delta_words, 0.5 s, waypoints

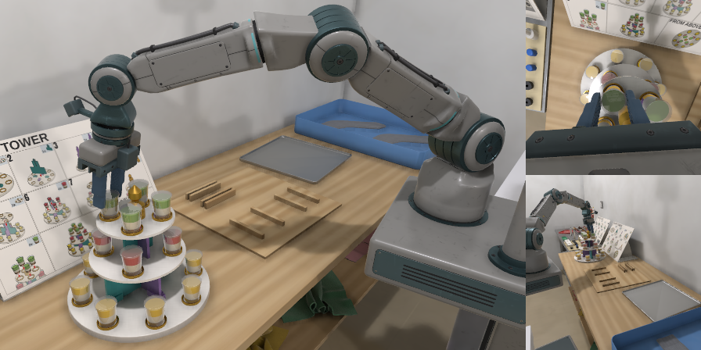R -262 406 735, -16 98 7, 35 -1 94, 37. Camera 630, 3 43 90, 100 -6 0

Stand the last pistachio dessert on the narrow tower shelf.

R near 1 tipaway 0 open 11
